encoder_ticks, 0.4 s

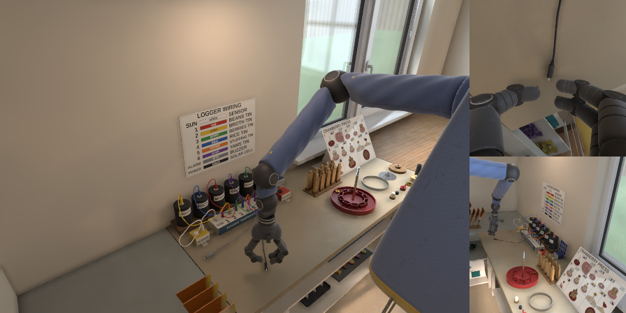R joints 87 2 -125 100 -53 -5 -56, 560 140 57, -8 5 -100, -46 -89 0, 23, tips 0 -23 158, 15 22 160, -15 22 160. Torso joints 908. Base. Camera -91 650 937, 76 -45 -46, -52 -85 -3
3033,2070,625,3187,1448,1987,1406,23,0,-23,158,15,22,160,-15,22,160,908,0,0,2048

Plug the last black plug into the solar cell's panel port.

3027,2073,620,3178,1454,1985,1397,23,0,-24,159,15,23,160,-15,22,160,908,0,0,2048
